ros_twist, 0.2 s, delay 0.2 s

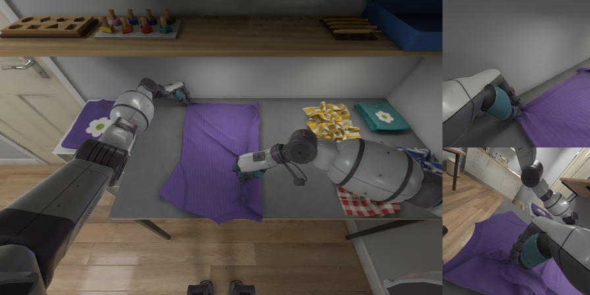R 451 -87 875, 1 14 -99, 12 98 14, 0, tips 20 48 154, 30 63 155, 6 64 154. L 960 187 827, 7 -49 -87, -92 30 -24, 0, tips 19 -48 154, 31 -61 154, 6 -63 156. Base. Head 0 54. Camera 155 0 1488, 58 0 -81, 0 -100 0

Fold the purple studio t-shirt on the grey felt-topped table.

right_twist: {linear: {x: 0.003, y: -0.075, z: 0.049}, angular: {x: -0.02, y: 0.02, z: 0.00}}
right_gripper: {position: 0.000}
right_thumb: {thumb_x: 0.000, thumb_y: 0.000, thumb_z: 0.000}
right_index: {index_x: 0.000, index_y: 0.000, index_z: 0.000}
right_middle: {middle_x: 0.000, middle_y: 0.000, middle_z: 0.000}
left_twist: {linear: {x: 0.000, y: 0.000, z: 0.000}, angular: {x: 0.00, y: 0.00, z: 0.00}}
left_gripper: {position: 0.000}
left_thumb: {thumb_x: 0.000, thumb_y: 0.000, thumb_z: 0.000}
left_index: {index_x: 0.000, index_y: 0.000, index_z: 0.000}
left_middle: {middle_x: 0.000, middle_y: 0.000, middle_z: 0.000}
cmd_vel: {linear: {x: 0.000, y: 0.000}, angular: {z: 0.00}}
head: {pan: 0.00, tilt: 0.00}
